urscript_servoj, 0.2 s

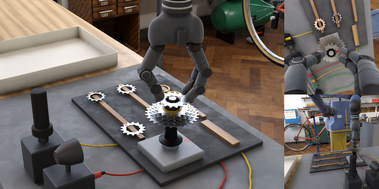R joints 116 25 -122 88 -71 24 -2, 866 -166 174, -1 0 -100, -88 47 1, 42, tips 0 -31 176, 15 33 178, -15 33 178. Torso joints 680. Camera 1470 461 630, -56 -68 -47, -78 63 1
servoj([2.0274, 0.4421, -2.1210, 1.5273, -1.2456, 0.4251, -0.0386])
rq_move(185)
set_thumb([0.000, -0.031, 0.176])
set_index([0.015, 0.033, 0.178])
set_middle([-0.015, 0.033, 0.178])
set_torso([0.680])

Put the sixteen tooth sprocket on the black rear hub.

servoj([2.0250, 0.4427, -2.1212, 1.5269, -1.2436, 0.4227, -0.0389])
rq_move(209)
set_thumb([0.000, -0.021, 0.174])
set_index([0.015, 0.025, 0.176])
set_middle([-0.015, 0.025, 0.176])
